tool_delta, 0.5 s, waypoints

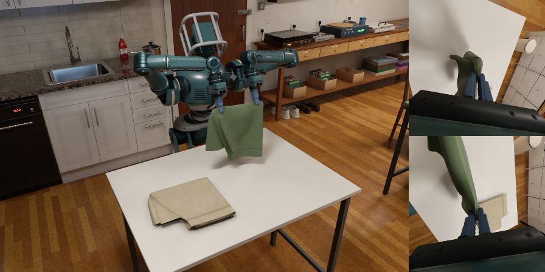R 53 599 1361, 14 94 -31, 40 -34 -85, 8. L 224 600 1448, 16 94 -31, 38 -35 -86, 7. Base. Camera 1722, -1 47 88, 100 3 0

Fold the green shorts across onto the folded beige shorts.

R500500500500500500498 L500500500500500500498 B502421499
